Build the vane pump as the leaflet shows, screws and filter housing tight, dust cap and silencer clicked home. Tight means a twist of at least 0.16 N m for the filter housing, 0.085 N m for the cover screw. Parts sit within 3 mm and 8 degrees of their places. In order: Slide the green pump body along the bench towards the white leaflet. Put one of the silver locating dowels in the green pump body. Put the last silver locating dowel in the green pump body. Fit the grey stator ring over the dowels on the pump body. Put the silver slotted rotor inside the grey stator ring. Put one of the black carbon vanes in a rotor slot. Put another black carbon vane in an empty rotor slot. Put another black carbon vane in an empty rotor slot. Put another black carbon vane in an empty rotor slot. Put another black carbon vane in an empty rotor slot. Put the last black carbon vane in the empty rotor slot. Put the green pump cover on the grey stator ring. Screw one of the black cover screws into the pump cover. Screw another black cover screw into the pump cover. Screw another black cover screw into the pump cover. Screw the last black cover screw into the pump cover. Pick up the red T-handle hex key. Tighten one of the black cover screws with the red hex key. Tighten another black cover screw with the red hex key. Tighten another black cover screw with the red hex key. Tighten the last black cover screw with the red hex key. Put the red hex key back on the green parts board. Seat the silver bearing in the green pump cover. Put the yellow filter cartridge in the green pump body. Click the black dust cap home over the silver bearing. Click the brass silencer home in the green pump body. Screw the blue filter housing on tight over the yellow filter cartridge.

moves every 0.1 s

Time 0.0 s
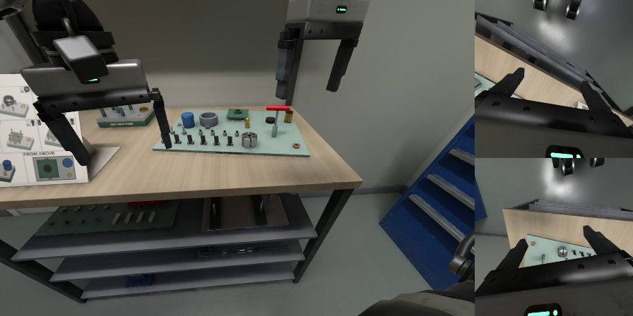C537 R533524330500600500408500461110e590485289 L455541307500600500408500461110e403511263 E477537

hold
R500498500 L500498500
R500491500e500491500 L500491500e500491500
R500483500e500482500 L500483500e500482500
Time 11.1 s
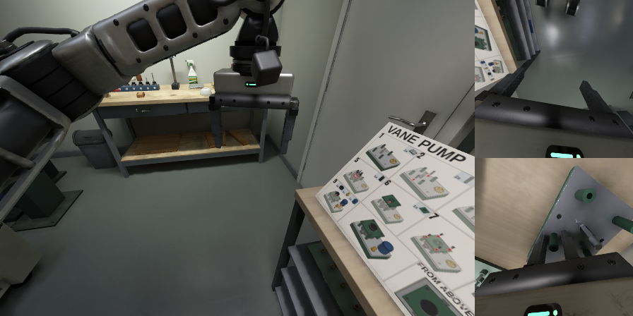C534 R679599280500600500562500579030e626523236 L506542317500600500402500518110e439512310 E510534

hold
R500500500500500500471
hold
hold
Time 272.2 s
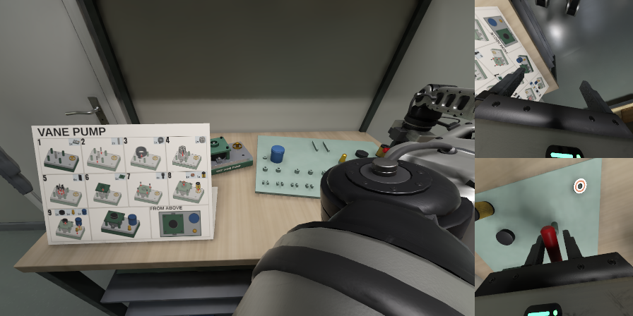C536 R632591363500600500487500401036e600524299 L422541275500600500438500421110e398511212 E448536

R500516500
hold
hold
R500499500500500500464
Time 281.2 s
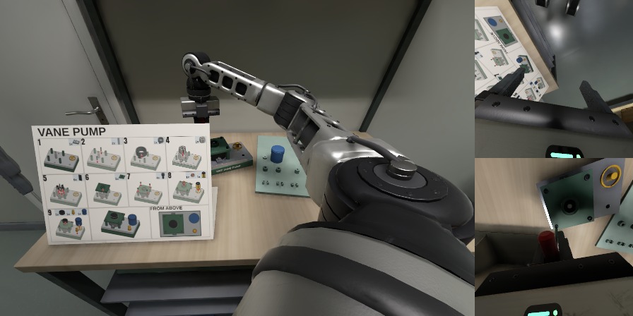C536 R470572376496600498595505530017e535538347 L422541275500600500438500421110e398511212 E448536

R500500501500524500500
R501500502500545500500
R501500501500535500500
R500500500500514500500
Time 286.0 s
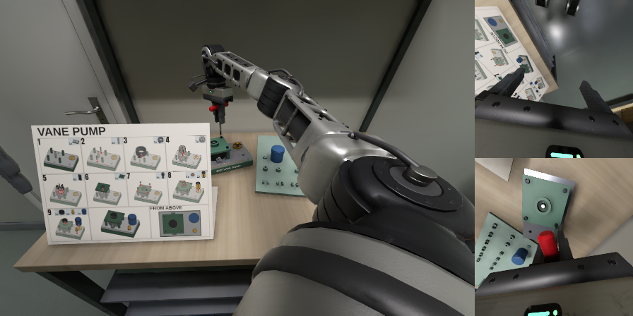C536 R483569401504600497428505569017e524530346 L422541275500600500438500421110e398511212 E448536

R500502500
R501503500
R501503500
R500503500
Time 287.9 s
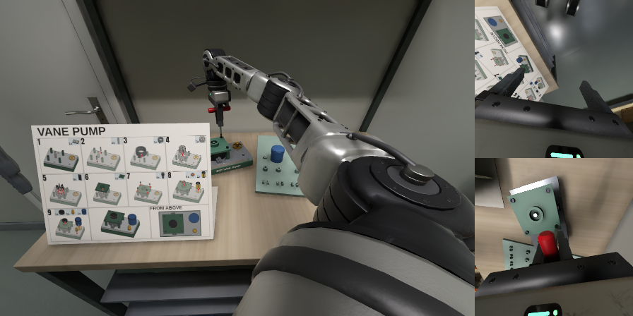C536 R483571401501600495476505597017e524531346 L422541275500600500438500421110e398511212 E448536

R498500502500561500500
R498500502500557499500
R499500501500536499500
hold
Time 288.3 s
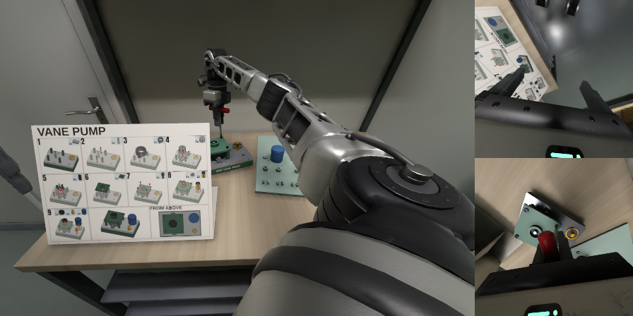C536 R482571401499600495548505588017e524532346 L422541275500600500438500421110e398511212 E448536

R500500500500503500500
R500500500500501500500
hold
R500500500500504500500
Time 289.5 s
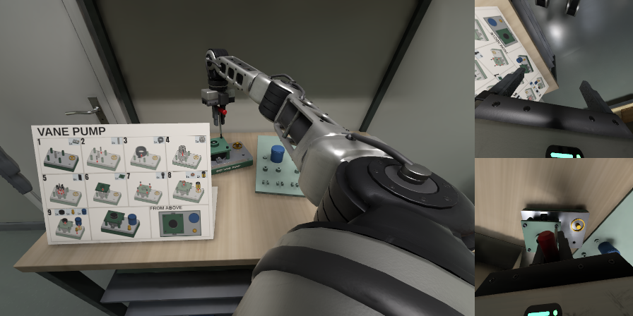C536 R482571402496600497583505556017e525532346 L422541275500600500438500421110e398511212 E448536

R501500502500543500500
R501500501500533500500
R500500501500513500500
R500500500500503499500
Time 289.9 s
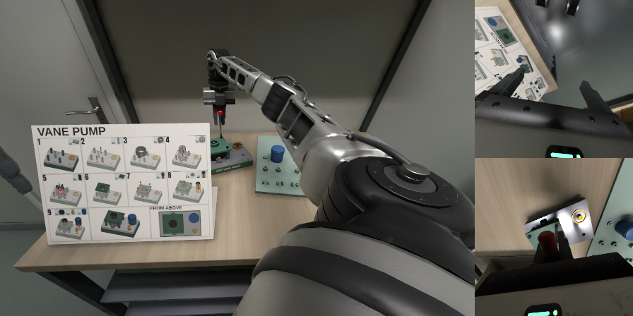C536 R482571402495600499598505518017e527533347 L422541275500600500438500421110e398511212 E448536

hold
hold
R501500501500516500500
R501500501500529500500
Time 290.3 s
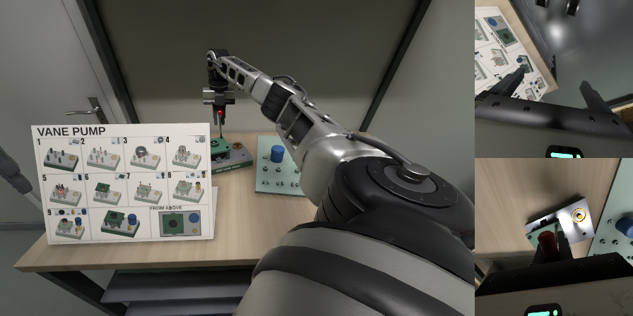C536 R483571403496600499599505509017e527533347 L422541275500600500438500421110e398511212 E448536

R501500501500523500500
hold
R500500500
hold
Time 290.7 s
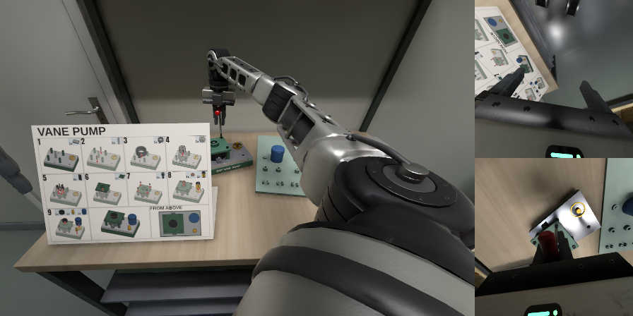C536 R483572403495600500599505490017e527533347 L422541275500600500438500421110e398511212 E448536

R500500500500503499500
R501500500500516499500
R501500501500528499500
R501500500500522500500
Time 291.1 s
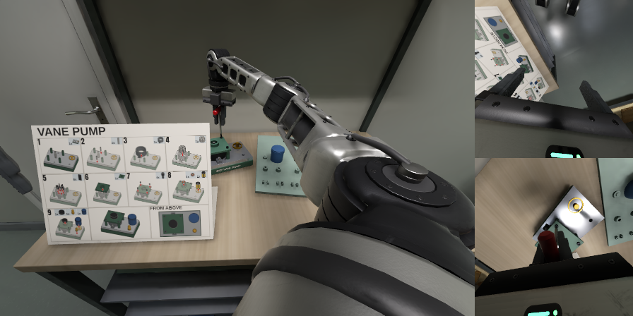C536 R483572403496600501594504466017e528534347 L422541275500600500438500421110e398511212 E448536

hold
R500500500500502499500
hold
hold
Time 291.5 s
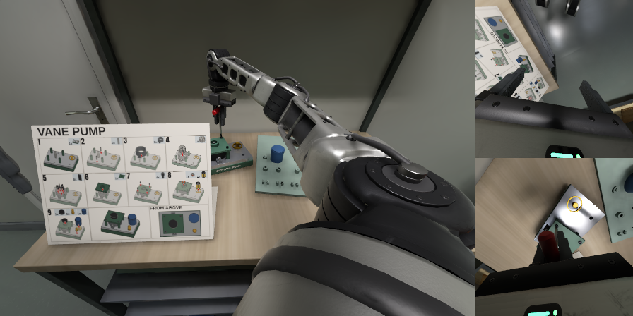C536 R483572403496600501593504463017e528534347 L422541275500600500438500421110e398511212 E448536

R501500500500517499500
R501500500500530499500
R501500500500523500500
R501500500500510500500
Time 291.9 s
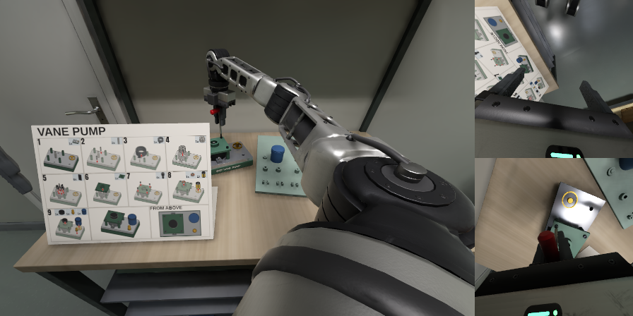C536 R483572403497600503579505439017e529534347 L422541275500600500438500421110e398511212 E448536

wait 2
R500500500
hold
R500500500499497500500
R500500500499490500500
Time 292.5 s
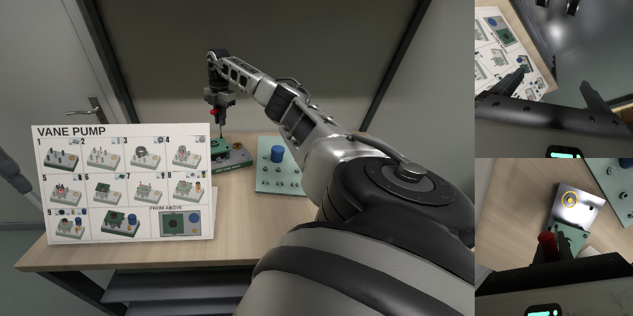C536 R483572403496600503580505440017e529534347 L422541275500600500438500421110e398511212 E448536

R499500500499487500500
hold
hold
R500500500500499500500
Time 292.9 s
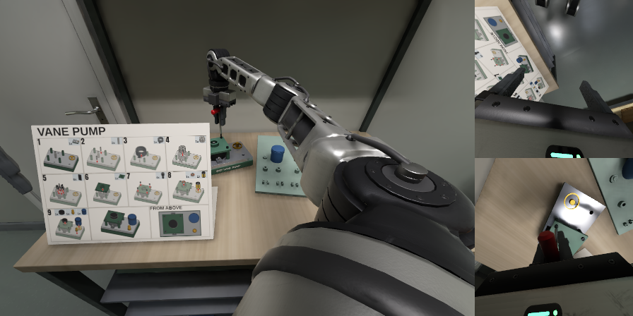C536 R483572403496600501586504449017e528534347 L422541275500600500438500421110e398511212 E448536

hold
hold
R500492500
R500486499501496500500
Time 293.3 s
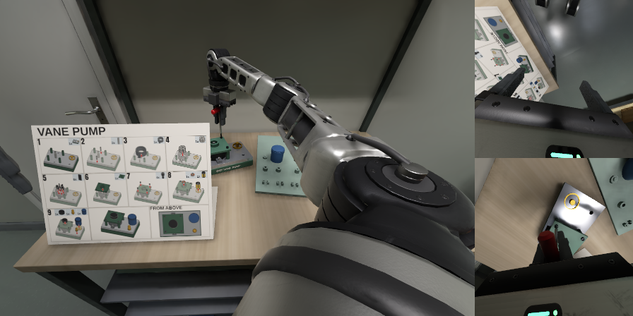C536 R483571403496600501586504450017e528533346 L422541275500600500438500421110e398511212 E448536

R501486496501478499500
R503491493501459498500
R504495490501449498500
R505498489501447498500
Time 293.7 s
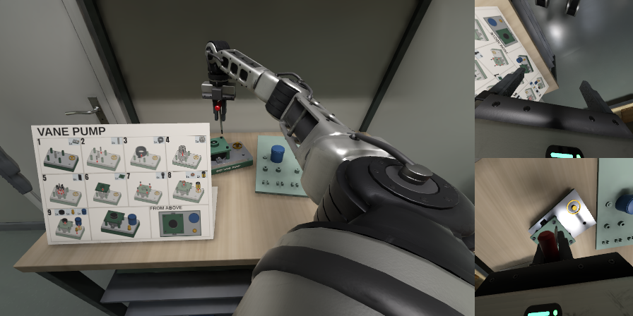C536 R484566400497600502600503498017e530532347 L422541275500600500438500421110e398511212 E448536

R505500488501446498500
R505500488500446498500
R505501489500447498500
R504501489500447498500
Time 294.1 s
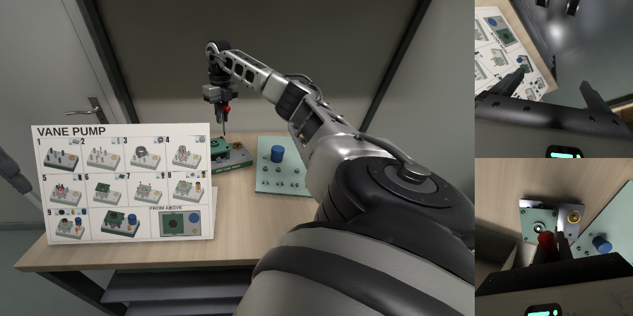C536 R486566395499600501572499569017e536533347 L422541275500600500438500421110e398511212 E448536

R504502489499447498500
R504502488499447498500
R505502488499447499500
R505501489499446499500
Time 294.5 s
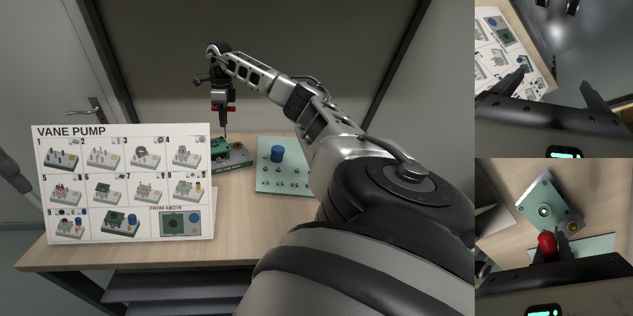C536 R488567390501600501503499600017e541534346 L422541275500600500438500421110e398511212 E448536

R505501489498446498500
R504502489498447498500
R504502489498447499500
R505502489498447499500e509498498
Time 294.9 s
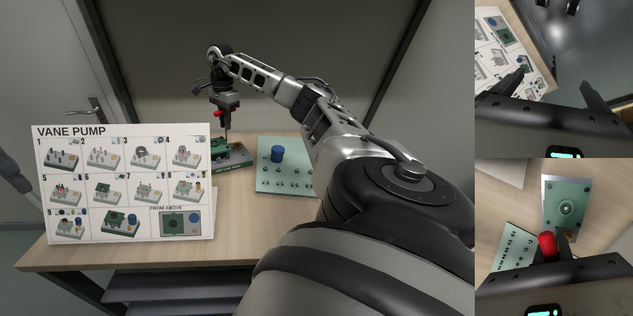C536 R490568386503600500431502573017e545534346 L422541275500600500438500421110e398511212 E448536

R504502488497447498500e508497498
R504502489497450498500
R502501493498468499500
R501500498499488500500
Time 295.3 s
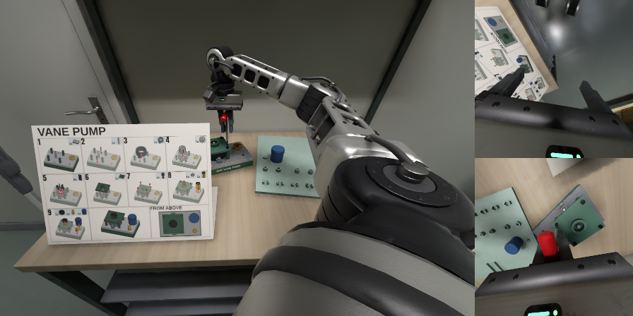C536 R491569382505600500401505515017e547534345 L422541275500600500438500421110e398511212 E448536

hold
hold
hold
R500502500
R500503500
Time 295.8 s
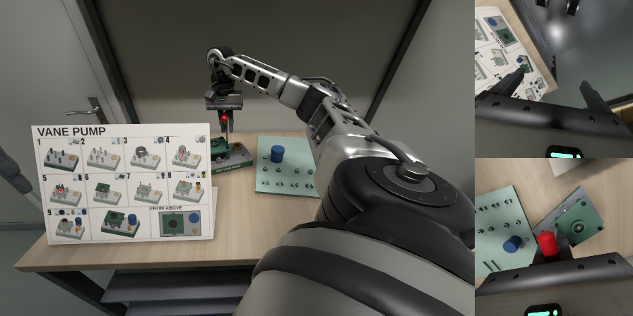C536 R491569382505600499401505513017e547534345 L422541275500600500438500421110e398511212 E448536

R500504500
R500503500
R500502500
R500502500
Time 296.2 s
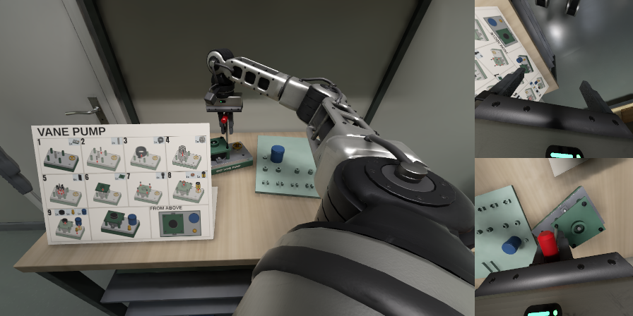C536 R491570382505600499401505514017e548534345 L422541275500600500438500421110e398511212 E448536

R500502500
R500502500
hold
R500501500
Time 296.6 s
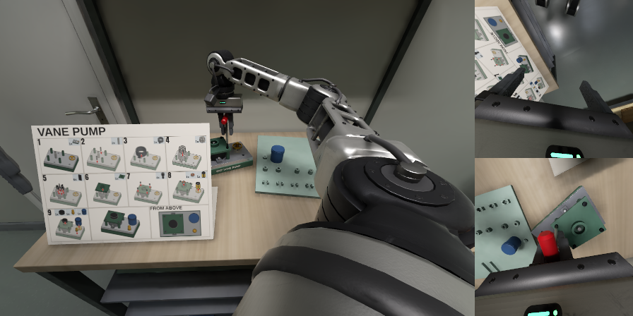C536 R491571382505600499401505514017e548534345 L422541275500600500438500421110e398511212 E448536

hold
hold
R500500500
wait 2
R499500500500524500500
R498500499500549500500
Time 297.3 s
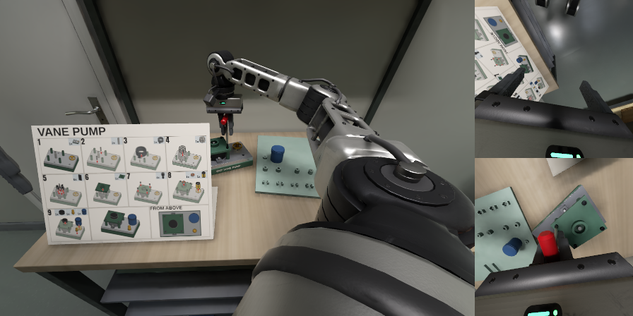C536 R491572382505600499404505526017e548535345 L422541275500600500438500421110e398511212 E448536

R498500499500560500500
R498500500501560500500
R498500500500560500500
R498500501500561500500
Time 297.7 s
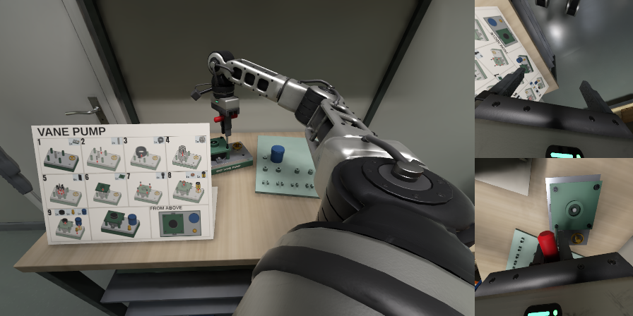C536 R490572382502600495458505591017e547535345 L422541275500600500438500421110e398511212 E448536

R498500501500561500500
R498500502501560500500
R499500502500560499500e503498500
R499500502500557499500
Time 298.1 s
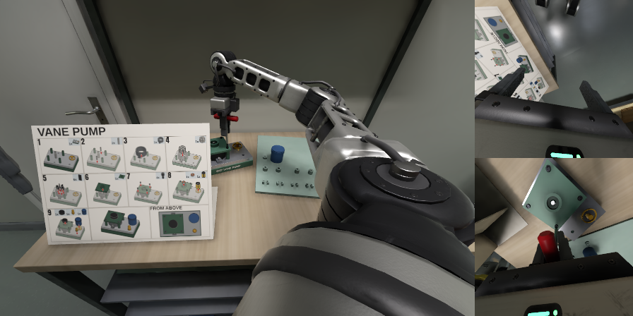C536 R490572382498600495544505590017e548536345 L422541275500600500438500421110e398511212 E448536

R500500502500536500500
R500500501501513500500
R500500500
hold
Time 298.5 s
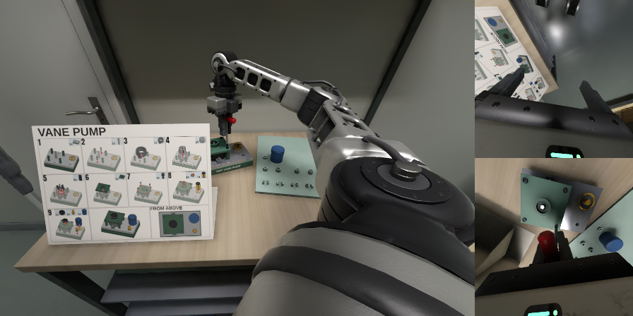C536 R489572383497600496570505571017e548535345 L422541275500600500438500421110e398511212 E448536

R500500500500504500500
R500500501500525500500
R500500502500543500500
R500500502500533500500
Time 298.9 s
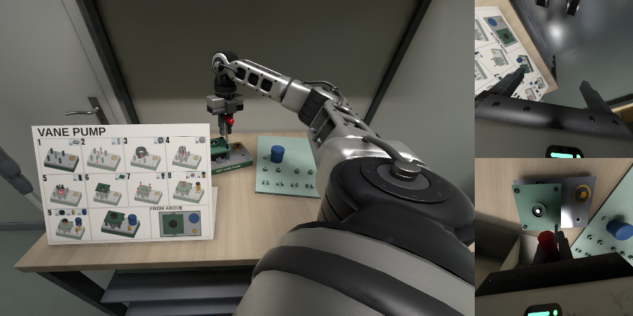C536 R489572383496600498589505545017e549536345 L422541275500600500438500421110e398511212 E448536

hold
R500500500
R500500500500500500500
R500500500500504500500
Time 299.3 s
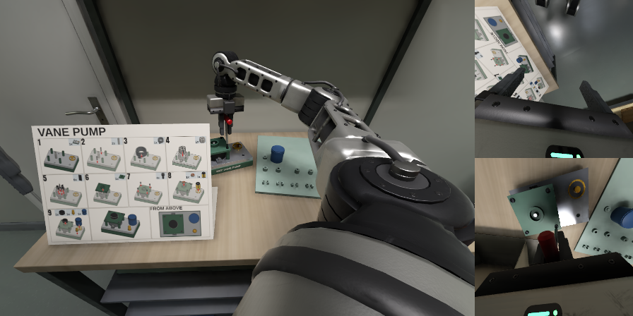C536 R490572383496600498594505535017e549536345 L422541275500600500438500421110e398511212 E448536

R501500501500524500500
R501500501500542500500
R501500501500533500500
R500500501500514500500
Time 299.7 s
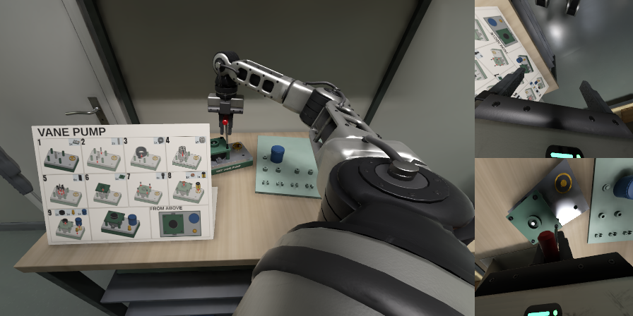C536 R490572383495600500600505494017e550536344 L422541275500600500438500421110e398511212 E448536

R500500500
hold
R500500500500503500500
R501500501500516500500
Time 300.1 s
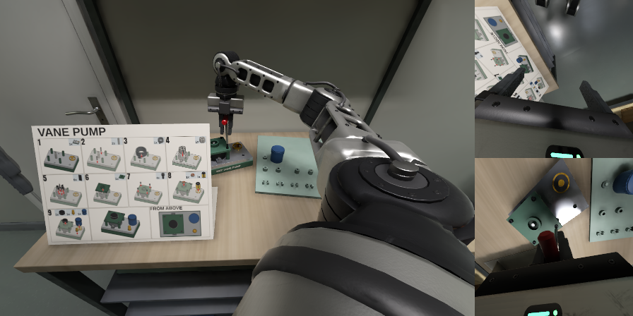C536 R490572383495600500599505490017e550536344 L422541275500600500438500421110e398511212 E448536

R501500501500527500500
R501500501500521499500
R500500500500509499500
hold
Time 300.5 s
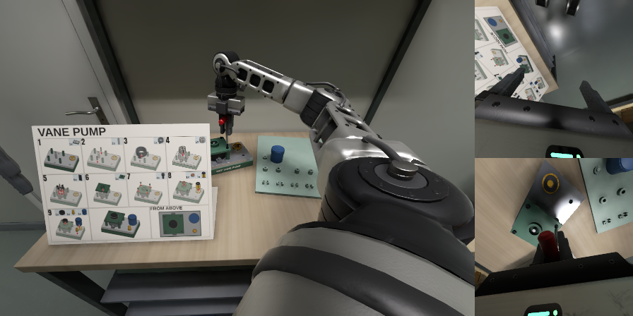C536 R490572384496600501594504465017e550536344 L422541275500600500438500421110e398511212 E448536

R500500500500501500500
R500500500500499500500
R500500500500493500500
R500500500500487500500
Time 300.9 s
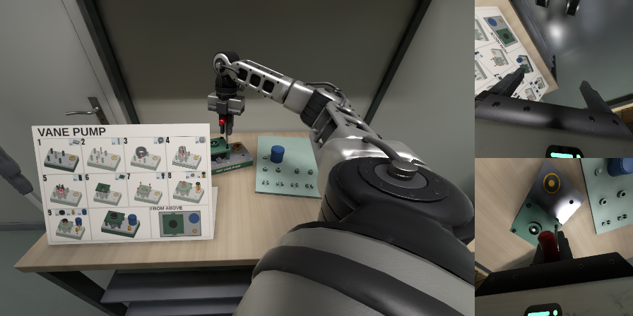C536 R490572384496600501596504471017e550536344 L422541275500600500438500421110e398511212 E448536

R500500500500489500500
hold
hold
R500492500
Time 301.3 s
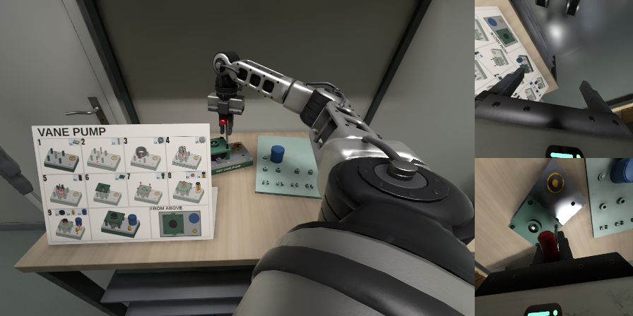C536 R490572384495600501597505478017e550536344 L422541275500600500438500421110e398511212 E448536

R499485500500496500500
R496484501501477499500
R492488503502457498500e488492503 Le500500499
R488492505502447498500
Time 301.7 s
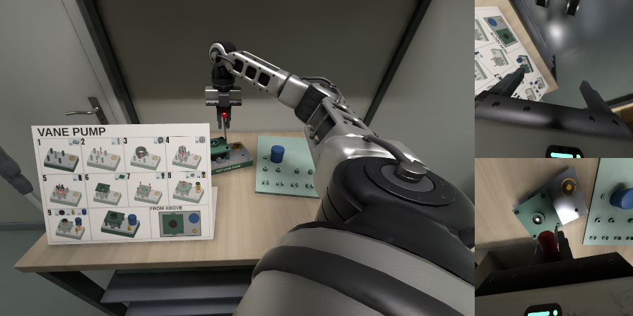C536 R488566385497600501598503519017e547534345 L422541275500600500438500421110e398511212 E448536

R487495506502445499500
R487498506501444499500
R486499506501444498500
R486500506502444498500
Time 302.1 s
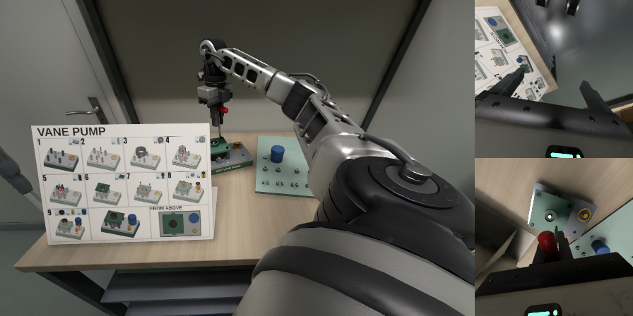C536 R482565387499600500553500585017e539532346 L422541275500600500438500421110e398511212 E448536

R486500506501444499500
R486500506500444499500
R486500506501444498500
R486501506501444498500
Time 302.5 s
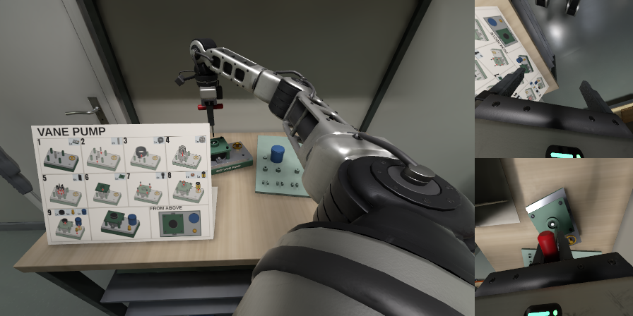C536 R476565390501600501474499597017e531531347 L422541275500600500438500421110e398511212 E448536

R486501506500444498500
R485501506499444498500
R486502506499444498500
R486503505499444498500
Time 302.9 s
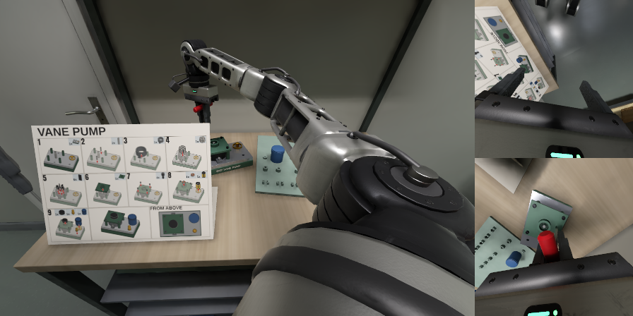C536 R470566392503600501412502547017e522529346 L422541275500600500438500421110e398511212 E448536

R487504505499444499500
R488507505498444498500
R491509504498448498500
R495506502499467499500
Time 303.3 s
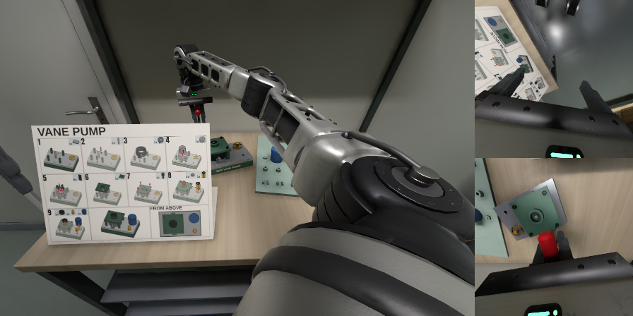C536 R466569394505600501404505473017e514528344 L422541275500600500438500421110e398511212 E448536

R499502501
hold
R499500500500500500500
hold
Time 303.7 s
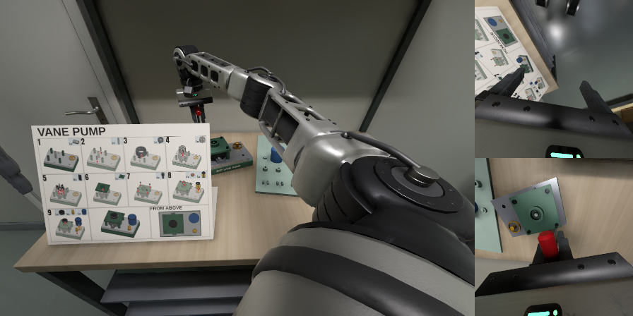C536 R465569394504600501405505469017e514529344 L422541275500600500438500421110e398511212 E448536

hold
hold
R501501500
R501503500
R500503500
